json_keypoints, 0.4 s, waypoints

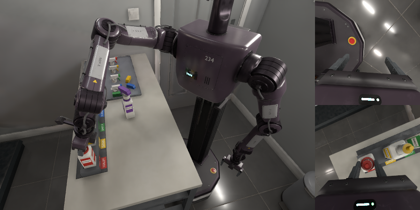R 622 -213 1002, 20 -25 -95, -78 -63 0, 40. L -58 281 445, -1 0 -100, 0 100 0, 110. Base. Camera 710 281 1625, -54 -48 -69, -67 75 0
{"right": {"points": [597.5, -182.6, 1115.9, 645.4, -193.6, 1002.3, 598.3, -231.4, 1002.2]}, "left": {"points": [-56.9, 280.9, 565.1, -58.4, 345.5, 444.9, -58.5, 215.5, 445.3]}, "base": [0.0, 0.0, 0.000]}

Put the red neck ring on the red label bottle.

{"right": {"points": [597.3, -182.5, 1115.3, 650.4, -189.5, 1001.8, 593.1, -235.4, 1001.6]}, "left": {"points": [-56.9, 280.8, 565.1, -58.4, 345.4, 445.0, -58.5, 215.4, 445.3]}, "base": [-0.1, -0.1, 0.000]}
